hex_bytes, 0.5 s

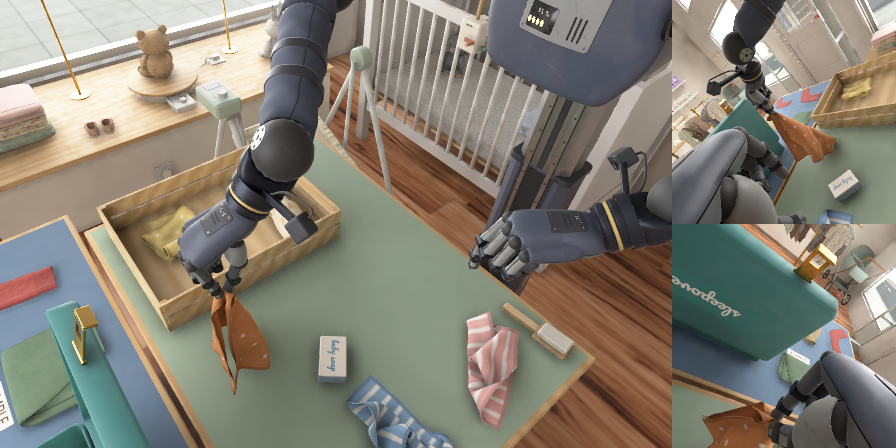R -141 531 378, -2 100 -1, -90 -2 -44, 0, tips 14 36 124, 18 49 125, 6 45 62, -10 43 56, -22 42 51. L 227 486 390, -32 95 3, 94 32 -9, 22, tips 15 -21 125, 15 -73 126, 6 -43 75, -10 -40 66, -22 -39 60. Base. Camera 1604, 2 72 69, 100 -3 0

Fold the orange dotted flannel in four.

76F7104FC73A80971EFFF8008008008008008008008008008008008008008008008688E79738A082E858C4B800800800800800800800800800800800800800800800800800800
